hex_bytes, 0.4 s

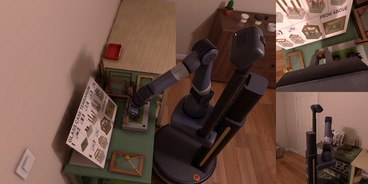R -21 986 661, -45 89 5, 11 0 99, 20. Base. Camera 1143, 4 77 64, 100 -5 0

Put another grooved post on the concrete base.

7CB7FE8648007E8801FFF800800800
